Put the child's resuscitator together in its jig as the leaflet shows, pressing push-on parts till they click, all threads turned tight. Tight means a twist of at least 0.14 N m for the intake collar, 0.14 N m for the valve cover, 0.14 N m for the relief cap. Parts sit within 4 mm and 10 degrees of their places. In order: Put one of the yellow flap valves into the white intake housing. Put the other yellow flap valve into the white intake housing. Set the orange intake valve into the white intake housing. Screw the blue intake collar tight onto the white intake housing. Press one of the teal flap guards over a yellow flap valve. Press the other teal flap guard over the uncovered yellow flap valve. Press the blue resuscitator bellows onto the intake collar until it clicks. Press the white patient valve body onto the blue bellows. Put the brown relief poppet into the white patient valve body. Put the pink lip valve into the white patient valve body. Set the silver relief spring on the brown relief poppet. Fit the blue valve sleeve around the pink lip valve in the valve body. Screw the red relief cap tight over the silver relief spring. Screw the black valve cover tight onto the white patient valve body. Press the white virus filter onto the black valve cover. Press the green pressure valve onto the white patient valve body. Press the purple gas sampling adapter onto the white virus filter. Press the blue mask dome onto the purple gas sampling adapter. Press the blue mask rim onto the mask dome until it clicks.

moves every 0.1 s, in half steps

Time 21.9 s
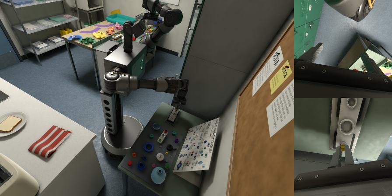C544 R588753477500600500400500510011e549654439 L513616582500599516403496525110e547573521

hold
R500506500
R500514500
R499520499e499524499
R499522499e497528497
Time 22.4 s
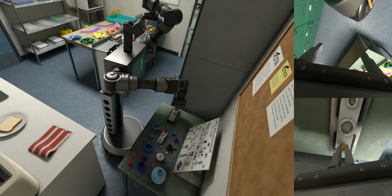C544 R588755477500600500400500510011e549657439 L513616582500599516403496525110e547573520

R499516499e499522499
hold
R500502500
hold
hold
R500500500500500500509
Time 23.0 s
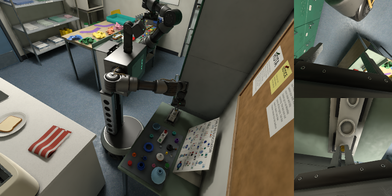C544 R588758477500600500400500510011e549659439 L513616582500599516403496525110e546573520

hold
hold
hold
R500496500
R499478496
R494460486
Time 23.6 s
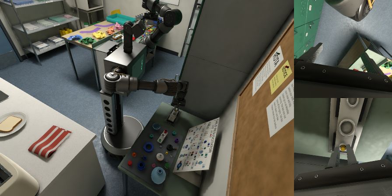C544 R588756477500600500400500510020e549658439 L513616582500599516403496525110e546573520

R484462451
R473476417
R467492391500498500500
R465500388501496501505e486484387
R463504387e477486390
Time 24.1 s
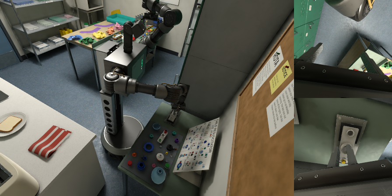C544 R582751457500600500400500509020e548652415 L513616582500599516403496525110e546573520

R463502390500498500500e473486394
R465502388500496500500e467488397
R465502388e462488402
R465502388e456490408
R463504387500498500500e450490414
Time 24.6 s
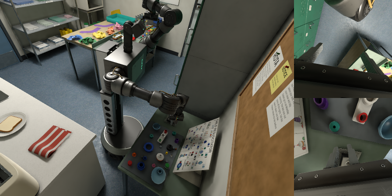C544 R573751428500600501400500506025e539649389 L513616582500599516403496525110e547573520

R465504388500496500500
R465502391500496500500
R463502390499496501500
R465502388
R466504390500498500500
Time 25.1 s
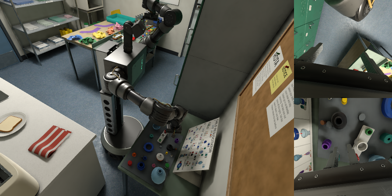C544 R564752400500600500400500503025e525647369 L513616582500599516403496525110e546573520

R466504390500498500500
R466508395500498500500
R469514407500498500500e446512458
R480526438e467522473
R491530472e492522492
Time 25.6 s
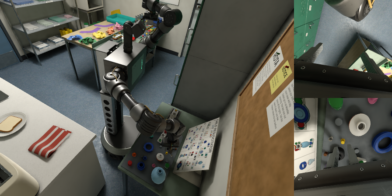C544 R557755375500600501400500502025e511649356 L513616582500599516403496525110e546573520

R499522493e503516500
Re500508500
hold
hold
hold
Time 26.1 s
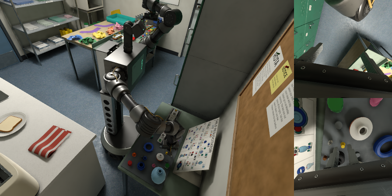C544 R556758374500600500400500502025e511652356 L513616582500599516403496525110e546573520

R500512503
R500524503
R501526501
R501518499
R500510500
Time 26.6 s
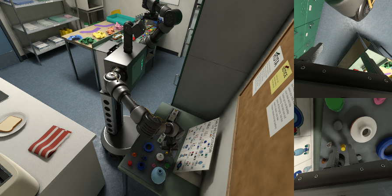C544 R557763374500600501400500502025e512655357 L513616582500599516403496525110e546573520

R499504501
hold
R501500501500500500484
hold
R500500500
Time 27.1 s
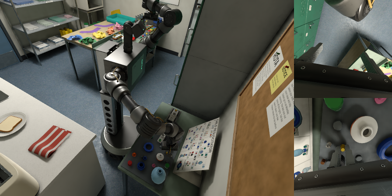C544 R557763374500600501400500502011e512655357 L513616582500599516403496525110e546573520

hold
R500496500
R501476501
R501454507500498500500
R507438533500490500500
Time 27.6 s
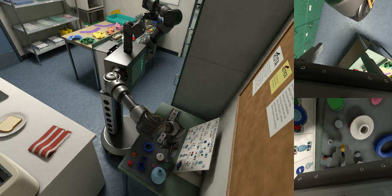C544 R557757375500600500400500501011e511652356 L513616582500599516403496525110e546573520

R514438562500482500500
R521456592500474500500e544466535
R526480607499470501500
R528496613499466501500
R528500613500464500500
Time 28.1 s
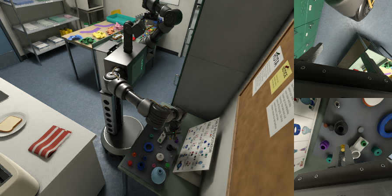C544 R563750400500600500403500475011e522646366 L513616582500599516403496525110e547573520

R526500613501460501500
R526500610501460501500e561498575
R526500610500460500500e558496578
R526498607501460499500e552498586
R527498609500460500500
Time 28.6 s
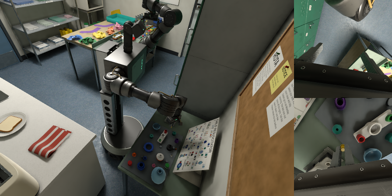C544 R569750428500600500418500443011e537646386 L513616582500599516403496525110e546573520

R527500609500462500500
R526502607501464499500
R523506599501468499500
R517514574500480500500
R511522545
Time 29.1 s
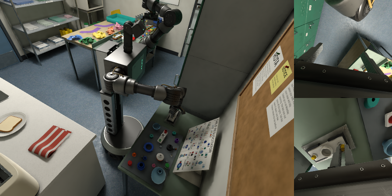C544 R575752452499600500435499424011e546648408 L513616583500599516403496525110e546573520

R506516517
R501506504
hold
hold
hold
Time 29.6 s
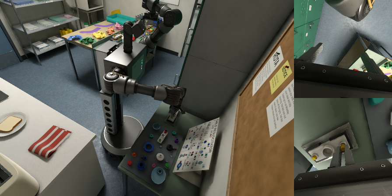C544 R575753453500600500435500424011e547650410 L513616582500599516403496525110e546573520

R500510500
R500518500
R499522499
R500518500
R499512501
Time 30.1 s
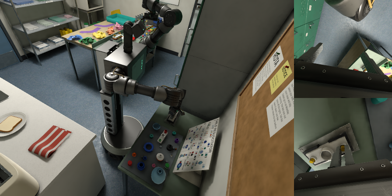C544 R575757453500600500435500424011e547653411 L513616582500599516403496525110e546573520

hold
hold
hold
R500500500500500500509
hold
hold
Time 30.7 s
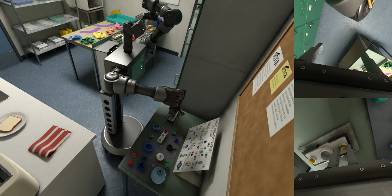C544 R575758453500600500435500424020e547654411 L513616582500599516403496525110e546573520

hold
R497488497
R496470496
R482464479e493466470
R456472453e483468441
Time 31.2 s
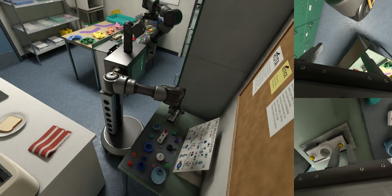C544 R572753451500600500435500424020e547650408 L513616582500599515403496525110e546573520

R433486431e472478415
R425496419e465486408
R425502419500500500505e460490412
R425502419
R424502421
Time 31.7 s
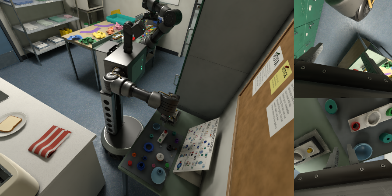C544 R554752431500600500435500424025e538646386 L513616582500599516403496525110e546573520

R424502421
R424504421
R424504421
R424504421e421516415
R424504421e407522415
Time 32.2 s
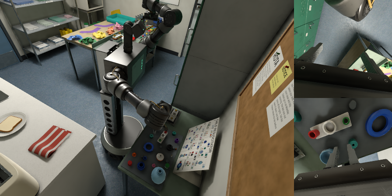C544 R534753410500600500435500424025e521647365 L513616582500599516403496525110e546573520

R424504421e397528414
R424504421e391520422
R424504421
R425504422e380510439
R425504422e367518446
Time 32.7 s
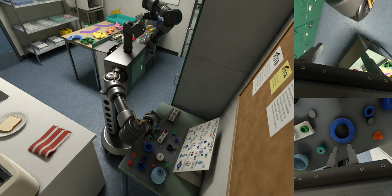C544 R515754390500600500435500424025e492652346 L513616582500599516403496525110e546573520

R424504421e363510456
R426504424
R428508425
R441514441
R459518459500500500500
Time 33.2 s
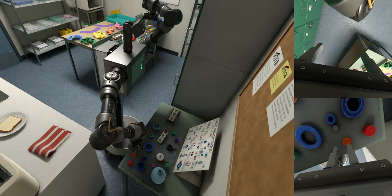C544 R497756372500600500435500424025e460654338 L513616582500599516403496525110e547573521

R480516477
hold
hold
hold
hold
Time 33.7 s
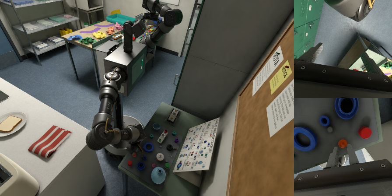C544 R496757370500600500435500424025e456655338 L513616582500599516403496525110e547573521

hold
hold
R500512500
R500522500
R500526500
R500520500
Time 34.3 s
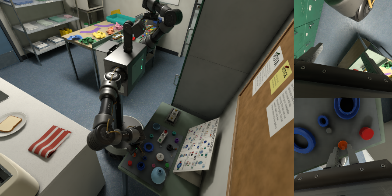C544 R496761370500600500435500424025e457656338 L513616582500599516403496525110e547573521

hold
hold
R500500500
R500500500500500500484
hold
hold
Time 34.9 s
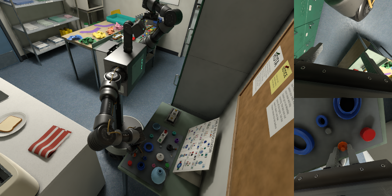C544 R496762370500600500435500424025e457657338 L513616582500599516403496525110e547573521

hold
hold
hold
R501490501500500500497
R504472507
R520460523
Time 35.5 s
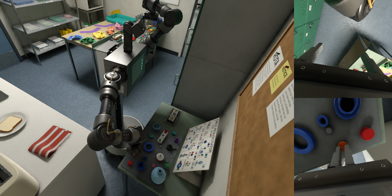C544 R496760370500600500435500424010e457656338 L513616582500599516403496525110e547573521

R545462548
R565472571
R575482581
R576486582
R575488583e634494541
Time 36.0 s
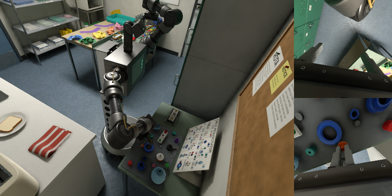C544 R512753387500600500435500424010e482655342 L513616582500599516403496525110e547573521

R572486583
R574486582
R574486582
R575488581
R575490583
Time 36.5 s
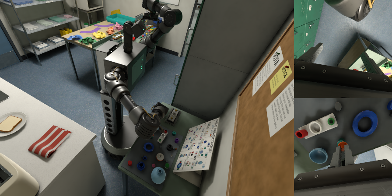C544 R530750408500600500435500424010e512654357 L513616582500599516403496525110e546573520

R578492583e591492579
R574494582
R574494582
R574498582
R575498581
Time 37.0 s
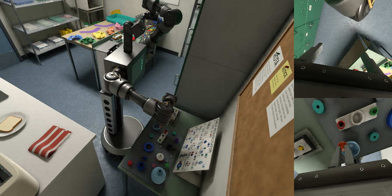C544 R550749430500600500435500424010e532653378 L513616582500599516403496525110e546573520

R575498581
R575498583
R575498583e544500592
R574498582e538498595
R574498579e534496599
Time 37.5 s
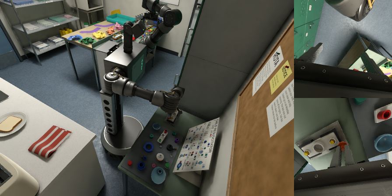C544 R569748451499600500435500424010e544654402 L513616582500599516403496525110e546573520

R571502576 Le504498501
R559508565
R538516544
R520514523
R507510507
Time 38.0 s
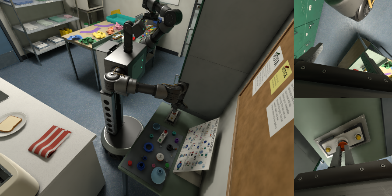C544 R581751465499600500435500424010e549656421 L513616583500599515403496525110e546573520

hold
hold
hold
R500510500
R499522499
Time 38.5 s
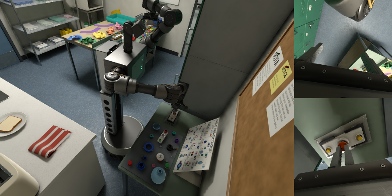C544 R582751465500600500435500424010e549657421 L513616582500599516403496525110e547573520

R499528499
R500524500
R500514500
hold
hold
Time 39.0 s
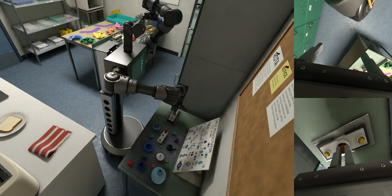C544 R582756465500600500435500424010e548660422 L513616582500599516403496525110e546573520

R500500500500500500509
hold
hold
hold
R499496499
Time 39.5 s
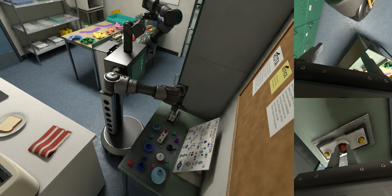C544 R582756465500600500435500424019e548660422 L513616582500599516403496525110e547573520

R497478494
R490462484
R472464455500494500500
R450480422500488500500
R441492404500480500500
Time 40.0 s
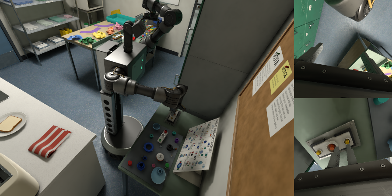C544 R575750454500600500439500421019e547655410 L513616583500599515403496525110e547573520

R435498398500474500540
R435500398501470501540e462482397
R436500402500472503540
R436500402499472501536
R436502402500472500500
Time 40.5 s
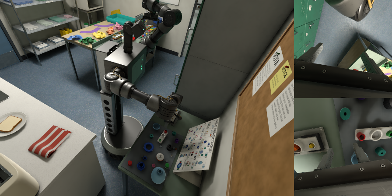C544 R558750428500600500461500408063e536651384 L513616582500599515403496525110e546573520

R438502398500470500500
R436502400500472503500
R436500400499472501500e424484415
R436500402500472500500e419486425
R438500401500472500500e411484425
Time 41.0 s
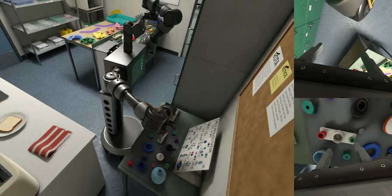C544 R543750403500600500486500401064e517648361 L513616582500599516403496525110e546573520

R436502400500470500500
R436502400500470500500
R436502402500472500500e390506441
R436500402499472501500e388512448
R436500402499472501500
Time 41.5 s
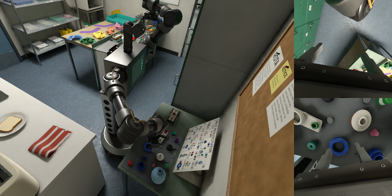C544 R526750377500600500511500401064e490648345 L513616582500599516403496524110e546573520

R438500401500472500500
R438500401500472500500
R438502404500474500500e400512482
R442506408499478501500
R456514431
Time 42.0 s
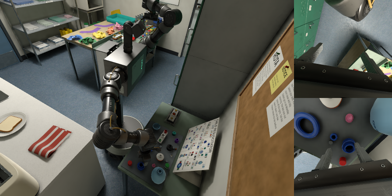C544 R511751352500600500532500405064e463650338 L513616582500599516403496525110e546573520

R472518458
R487514482500498500500
hold
hold
hold
hold
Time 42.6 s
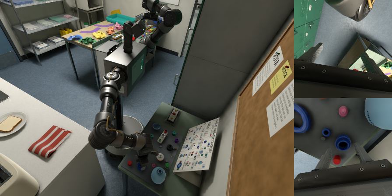C544 R509754349500600500533500406064e459651338 L513616582500599516403496525110e546573520

hold
hold
R501500501
hold
R501500501
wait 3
R500510500
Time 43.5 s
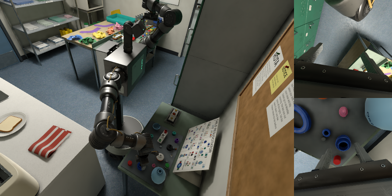C544 R509754349500600500533500406064e459651338 L513616582500599516403496525110e546573520

R501524499
R501534499
R503536500
R499530501
R499522501
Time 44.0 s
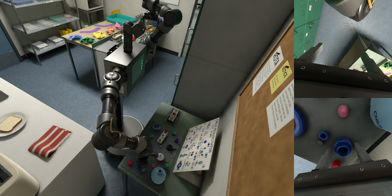C544 R509761349499600500533501406064e462655338 L513616582500599516403496525110e546573520

R500512500
hold
R500500500
R501498501499500499460
R500498500500500500460
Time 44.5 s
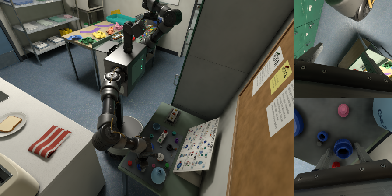C544 R509763349500600500533500406064e462655338 L513616582500599516403496525110e546573520

R500500500500500500460
R500500500500500500460
R500500500500500500460
R500500500500500500490
R501496501500500500490
R503480506500500500490
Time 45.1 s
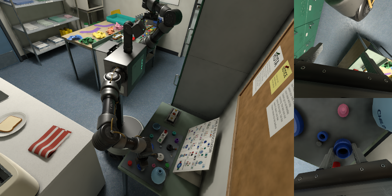C544 R509762349500600500533500406048e462655338 L513616582500599516403496525110e546573520

R510462516
R528460545500492500500
R548468576500482500500
R561476595500472500500e589490513
R565482599500466500500e602488520
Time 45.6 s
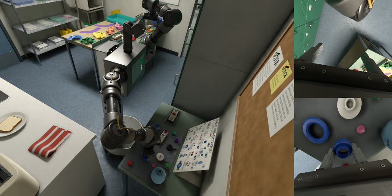C544 R519754365500600500546500411048e472652339 L513616582500599516403496525110e546573520

R564486600500462500500
R562488602501462501500
R561486600501462501500
R562486599500462500500
R562486599500462500500e608488556
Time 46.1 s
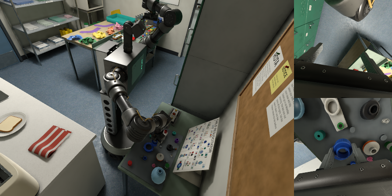C544 R535751391500600500573500432048e499651349 L513616582500599516403496525110e546573520

R562486599500464500500
R564486600501464499500
R562488599501464499500
R564492598500462500500
R565494599500462500500
